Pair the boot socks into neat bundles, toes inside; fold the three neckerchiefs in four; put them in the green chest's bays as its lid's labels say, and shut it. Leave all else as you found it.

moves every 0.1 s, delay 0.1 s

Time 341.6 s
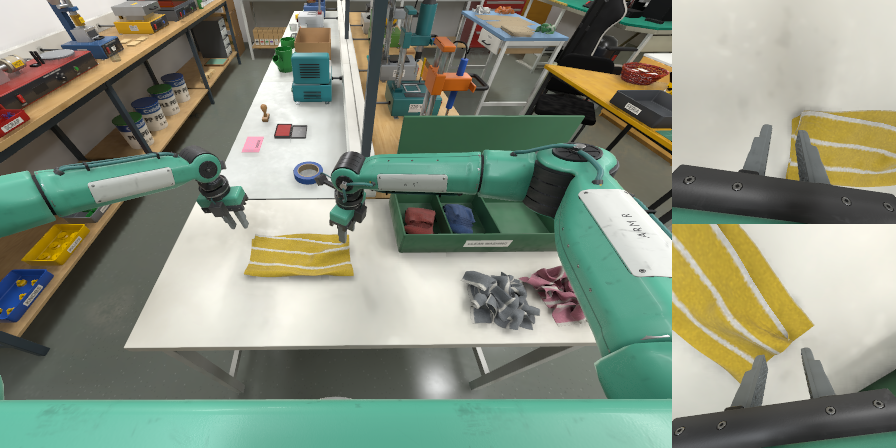C549 R506645364500600500549500587039e590566329 L428645371514599499599486495027e363564302 E500549

R500500499500507500500e497497501
R499501499500513500494
R498501500501515500500
R497503499500516500494
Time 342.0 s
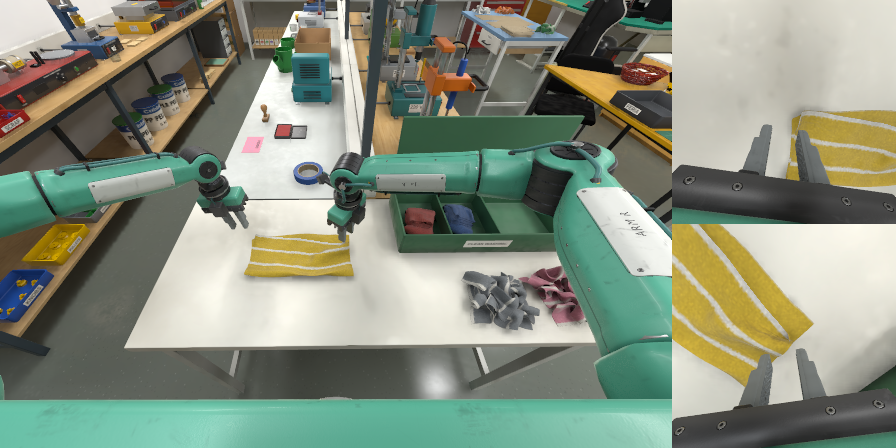C549 R506645364500600500560500580028e589566329 L428645371514599499599486495027e363564302 E500549

R496504499500517500500
R495506500500517500494
R494506500501516500500
R494506499501516500494
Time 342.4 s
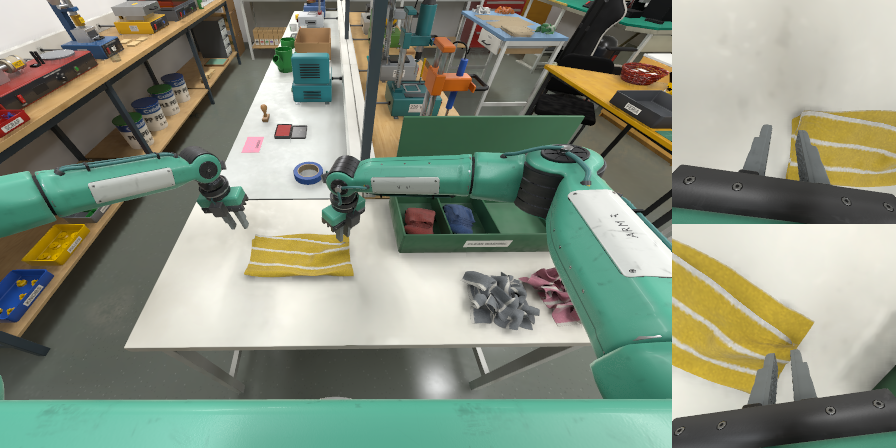C549 R503648364500600500580500560016e586568330 L428645371514599499599486495027e363564302 E500549

R495506499500516500500
R497507499500516501497
R498506499500516501500
R499506499500515500500
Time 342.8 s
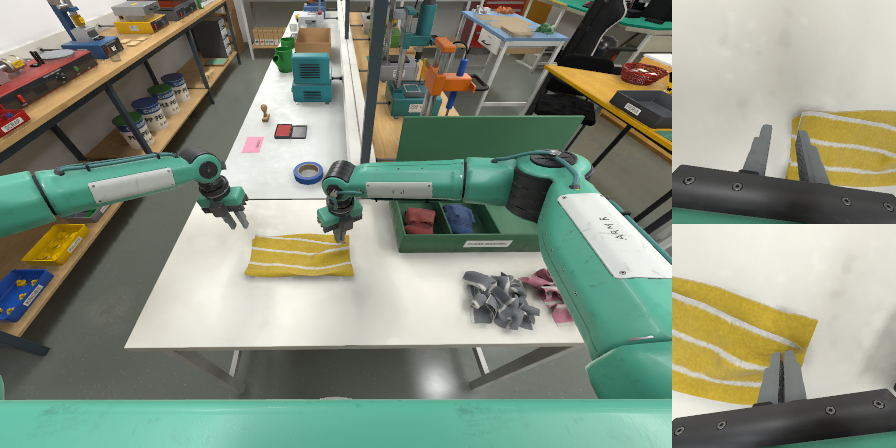C549 R501651364500600500592500539003e585571330 L428645371514599499599486495027e364564302 E500549

R499506499500511500500
R500507499500508500500
R501507499501506500500
R501507499501506500500
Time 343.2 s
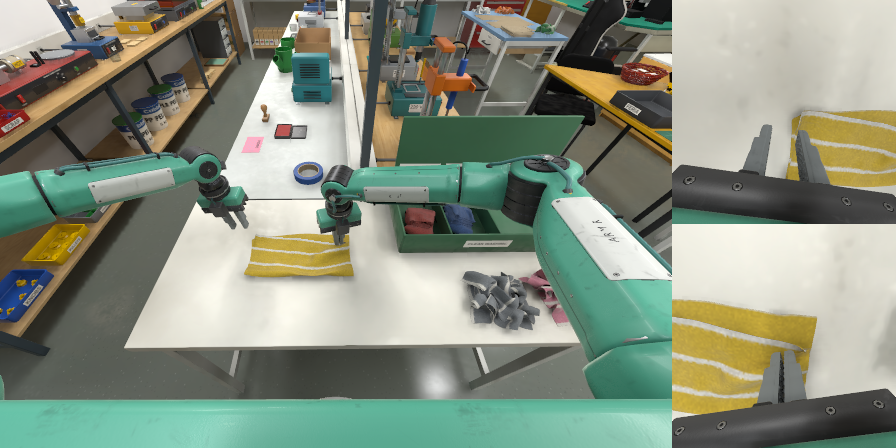C549 R501655364500600500597500526003e584573330 L428645371514599499599486495027e364564302 E500549

R501506499500506500500
R501506499500505500500
R501505499500505500500
R501503499500505500500
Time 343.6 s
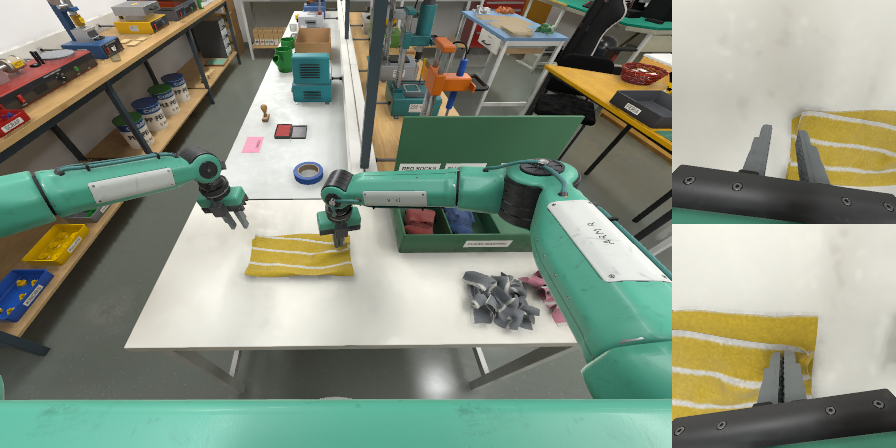C549 R501657364500600500598500519003e583574330 L428645371514599499599486495027e364564302 E500549

R501501499500504500500
hold
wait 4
R501500499
hold
